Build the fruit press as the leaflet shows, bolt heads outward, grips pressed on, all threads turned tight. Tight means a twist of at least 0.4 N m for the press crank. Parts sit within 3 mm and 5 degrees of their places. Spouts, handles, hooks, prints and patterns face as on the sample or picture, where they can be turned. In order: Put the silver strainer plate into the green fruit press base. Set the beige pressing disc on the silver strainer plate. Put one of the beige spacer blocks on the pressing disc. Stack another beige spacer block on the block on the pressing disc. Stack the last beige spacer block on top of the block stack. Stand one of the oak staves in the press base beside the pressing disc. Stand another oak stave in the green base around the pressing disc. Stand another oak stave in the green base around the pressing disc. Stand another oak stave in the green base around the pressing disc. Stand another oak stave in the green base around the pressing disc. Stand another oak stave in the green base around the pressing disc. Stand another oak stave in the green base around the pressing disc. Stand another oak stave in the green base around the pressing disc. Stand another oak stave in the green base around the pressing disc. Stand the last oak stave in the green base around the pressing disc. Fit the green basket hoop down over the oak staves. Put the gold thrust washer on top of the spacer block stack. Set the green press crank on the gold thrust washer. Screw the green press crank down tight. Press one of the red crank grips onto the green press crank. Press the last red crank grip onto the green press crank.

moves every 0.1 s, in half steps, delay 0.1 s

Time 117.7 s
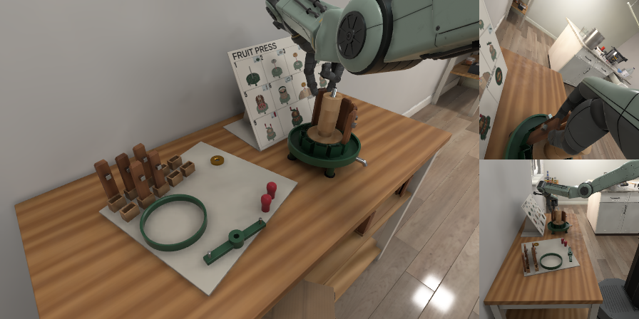C538 R558582436506600493599495516010t519536648i521576650m508554575r487551567e547524348

R500522500
R500516500
R498508500
hold
R500502498
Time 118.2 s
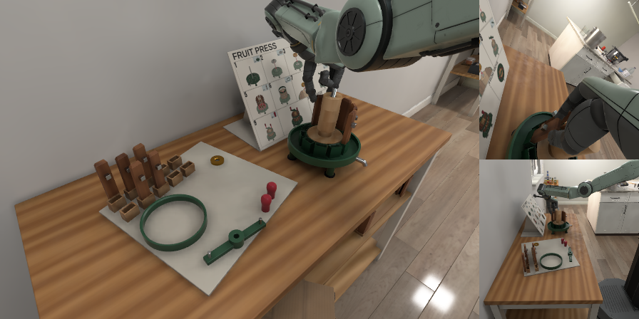C538 R557586436507600493599495516010t519536648i521576650m508554575r487551567e547523348

hold
Rt502517495i503484495
Rt501508498i501492498
R500500500t500499500i500500501
Ri500501500
hold
Rt500500499i500501499
Rt500499500i499502500
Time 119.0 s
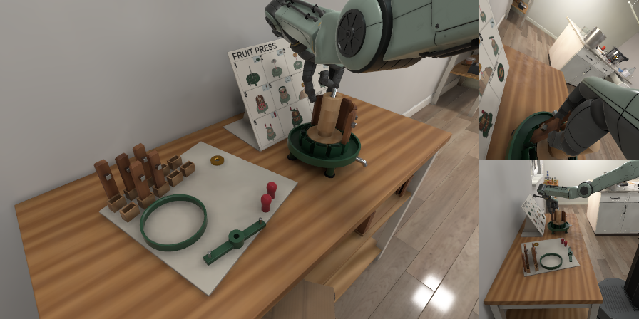C538 R557586436506600493599495516013t519534648i521577650m508554575r487551567e547523348

Rt500497500i499504500
R502494500
R502488500i499505500
R502476500t500501500
R502464500i499505500
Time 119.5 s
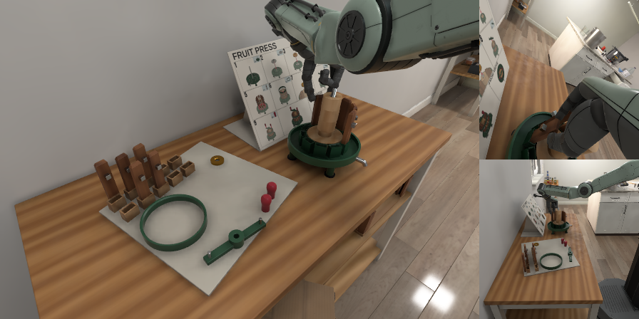C538 R557585436506600493599495516016t519531648i520578650m508554575r487551567e547523348

R488464492500494500500i499502500m500500501r500500501
R468470482502486500500m500499506r500498506
R452476475504480501500t500499500i500499500m500499507r500497509
R441482470507474503500m500500507r500498509
R431488463507470503500i500499500m500500504r500499507
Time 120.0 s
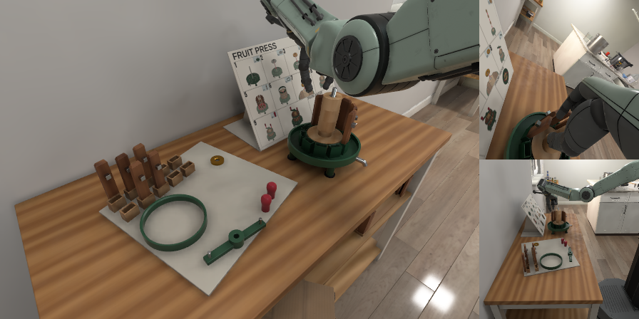C538 R552576433506600495597495525017t519532648i520582650m508553580r487549572e545531342

R426494460509464502500
R420498458509456506500m499500503
R413502453510450508500t500501500m499499506r500500501
R408504452510442510500t500504500i500496500
R406506452511436514500
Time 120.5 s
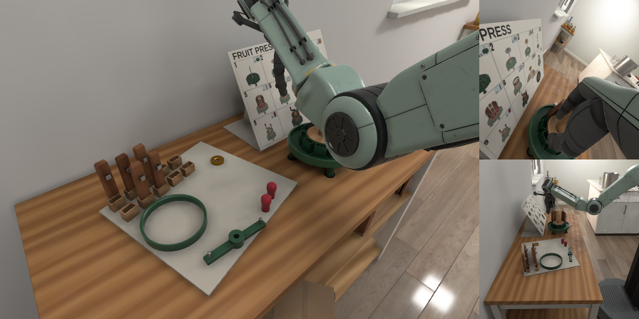C538 R530575422502600506581495559017t519531648i520582650m508553586r487548579e541549324

R406510452510434516500t500499500i499500500m500500501
R408512452508432519500t501505499i501495499m500500499r500500499
R407514454504430520500t500500501i500499500m500501500r500500501
R405514456502430520500t501503499i501496499r500501500
R406516458500430520500t501509498i501491498m500500497r500501497
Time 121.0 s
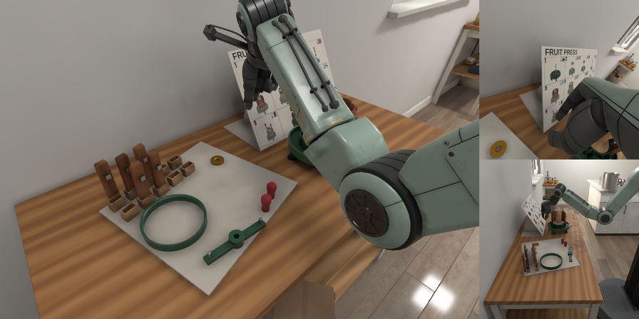C538 R503577409482598509530497595010t520536648i521577649m508552589r487548579e546561307

R407516458498430521500t500501500i499500500m500500501r499500500
R406518458494432522500t500506499i500496499m500500499r500500499
R406518458492434520500t499494502i499506502m500500502r500499502
R404520461492438518500
R404522459489444517500i499504501
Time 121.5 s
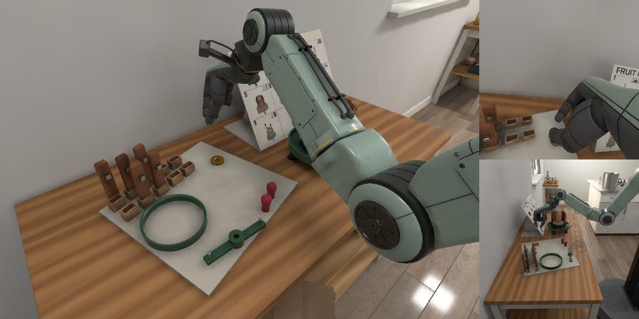C538 R477581396466593489467499594004t520540648i521574649m508553588r486549578e548562306

R405524456489450515500t500498500
R407526454490454510500
R420526458491462508500
R435524464493472508500
R465514479495486505500
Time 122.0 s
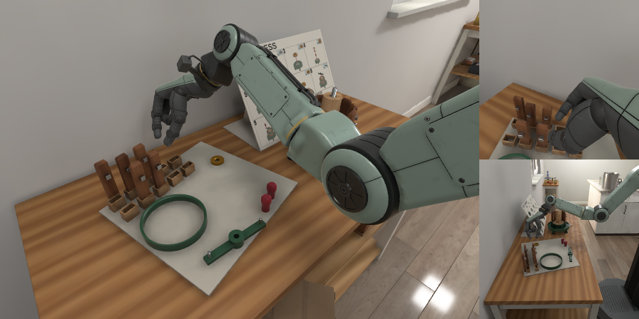C538 R451588383468588465428501569011t519535649i521577650m508553589r486548579e539555314

R489504494
hold
hold
hold
hold
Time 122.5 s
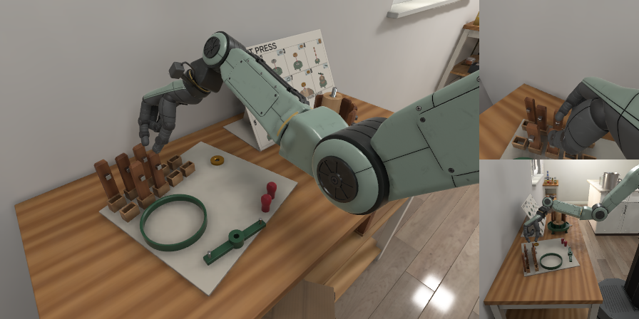C538 R447589381468586461424501564011t519535649i521577650m508553589r486548579e537554315

R500502500
hold
hold
hold
R500508498
R502518498500500498500t500502500i500499500
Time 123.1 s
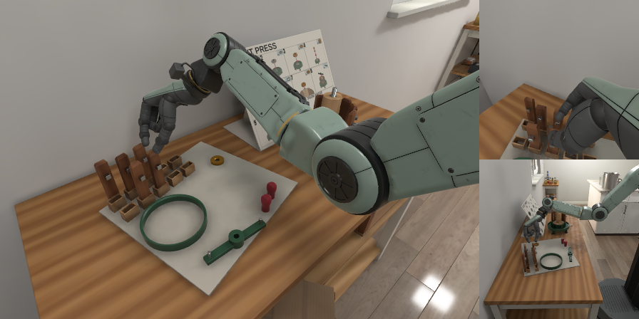C538 R447590381468586461424501565011t519535649i521577650m508553589r486548579e537554315

R502526498t500505500i500496500
R500530500
R500524500t500505500i501496500
R500512500t500504500i501495500
R500504500t500504500
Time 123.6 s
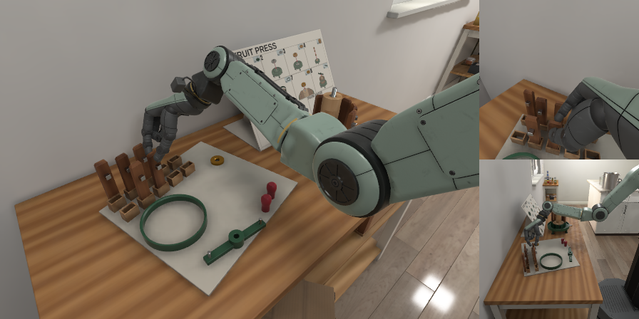C538 R447596380469587461424501564003t520541649i521573650m508553589r486548579e537554314

Rt500504500i500496500
Rt500500499i500499500
Rt501506498i501493498m500500499r500500499
Rt501513495i502486495m500500496r500500496
Rt502519494i503482493
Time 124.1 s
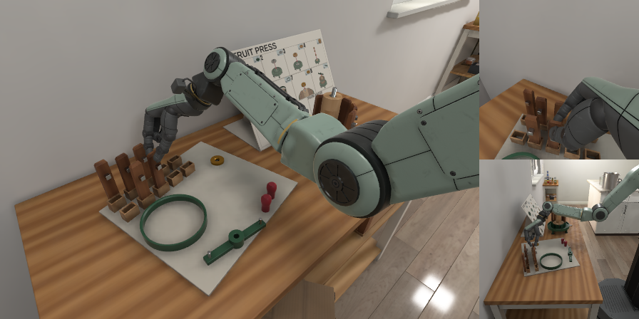C538 R447597380469587461424501565000t520543648i522569650m508553589r486548579e537554314

Rm500500496r500500496
Rm500500496r500500497
Rm500500496r500500497
Rm500500496r500501497
Rm500500496r500501497
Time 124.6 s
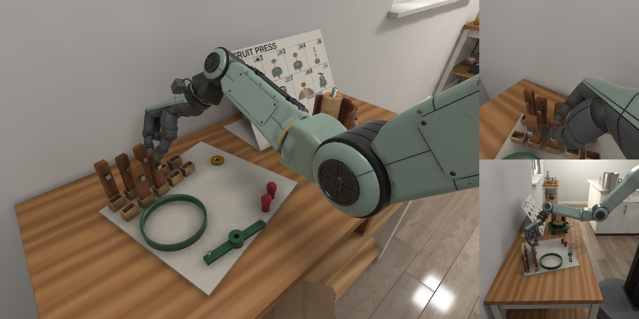C538 R447597380469587461424501565000t519544648i522569650m508553582r487548573e537554314

R500498500
Rm500500497r500501497
Rm500500497r500501497
hold
Rm500501498r500502498
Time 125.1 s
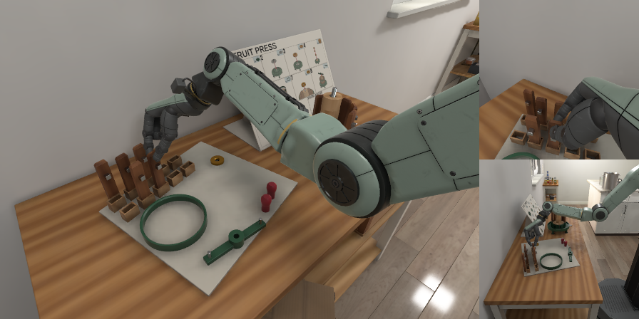C538 R447597380469587461424501565000t519544648i522569650m508553577r486550569e537554314

R500492500
R500478500
R500460500
R500442500
R515434503
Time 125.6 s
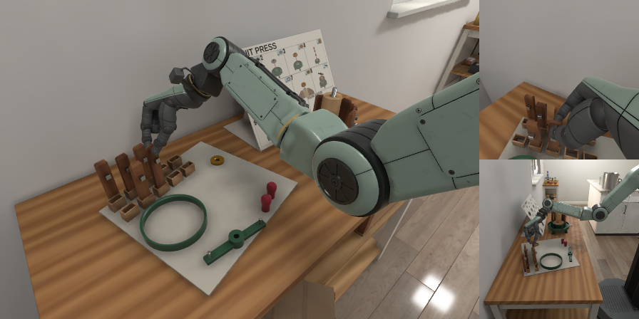C538 R447590380469587461424501565000t519544648i522569650m508554576r486552567e537554314

R542436506500504500500
R570444510498508500500
R589452516498512500500
R600462520498514500500
R605474521498516500500
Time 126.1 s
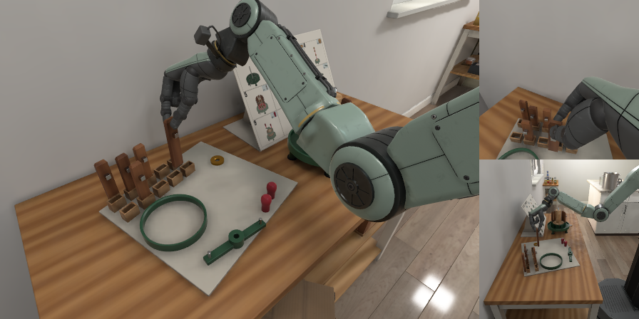C538 R463574383465587464429501570000t519544648i522569650m508554576r486552567e543556314

R606480521498516500500
R609484522500518498500
R609490522500520498500
R609494522500520498500
R611496522498520498500
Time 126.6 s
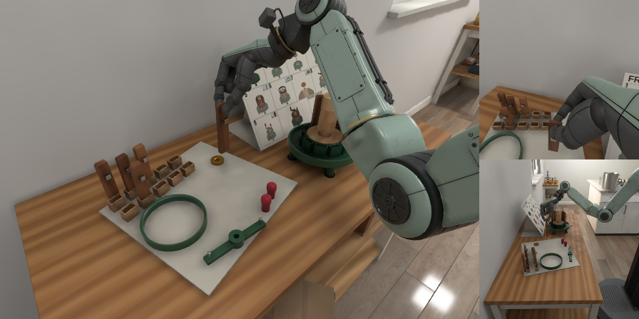C538 R493570389459587471443500582000t519544648i522569650m508554576r486552567e556562311

R611496522498522498500
R609498522500522500500
R609500524500522500500
R609502524500522498500
R609504522500520498500
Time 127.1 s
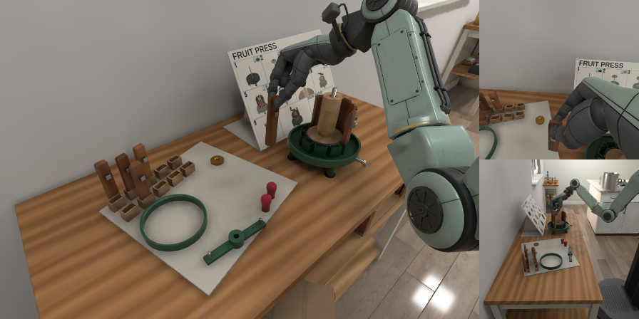C538 R523569396454586480461501592000t519544648i522569650m508554576r486552567e568565307

R609506522500520498500
R607508523500518498500
R605510523500516498500
R601512524500516500500
R590516522502514500500
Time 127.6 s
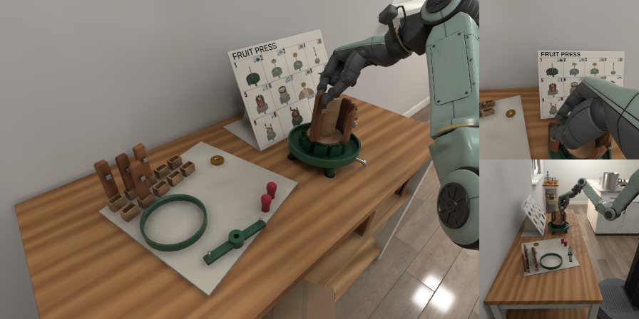C538 R552571402451586488478501598000t519544648i522569650m508554576r486552567e577565306

R574518519502510498500
R550514514500508498500
R522506506
hold
hold
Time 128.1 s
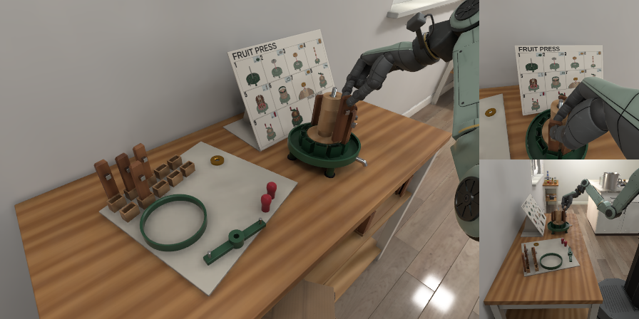C538 R567574406450586492485501599000t519544648i522569650m508554576r486552567e583564307

hold
R500506498500504500500
R500512498500508500500
R500516498500506500500
R500516498
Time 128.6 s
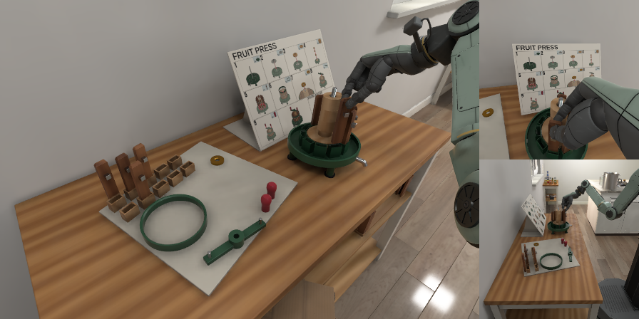C538 R566576406450587494489501599000t519544648i522569650m508554576r486552567e582565305

R500518498
R500520500
R500524500
R500526500
R498528500
